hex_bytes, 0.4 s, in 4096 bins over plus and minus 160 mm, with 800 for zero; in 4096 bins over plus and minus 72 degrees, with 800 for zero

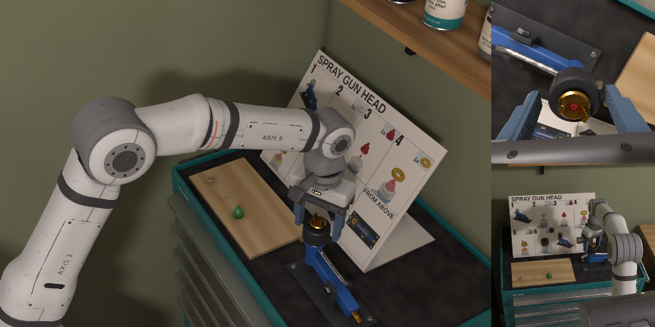R 147 849 823, 1 100 0, -85 0 53, 68. Camera 980, 1 65 76, 100 -1 0

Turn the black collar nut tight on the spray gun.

7FD7FE769800800800621
